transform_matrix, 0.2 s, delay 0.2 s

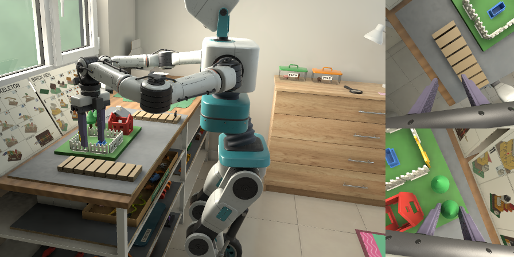R 644 -209 81, 12 16 -98, 79 -61 0, 47. L 500 299 159, 0 0 -100, -53 -85 0, 62. Base. Camera 110 1440 641, 4 -94 -34, -100 -6 5
right matrix: 0.600 0.790 0.124 0.644 0.773 -0.613 0.164 -0.209 0.205 -0.002 -0.979 0.081; gripper: 0.047
left matrix: 0.848 -0.530 0.000 0.500 -0.530 -0.848 0.002 0.299 -0.001 -0.001 -1.000 0.159; gripper: 0.062
base: 0.000 0.000 0.000

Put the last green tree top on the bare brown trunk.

right matrix: 0.600 0.790 0.125 0.644 0.773 -0.613 0.163 -0.209 0.205 -0.002 -0.979 0.080; gripper: 0.063
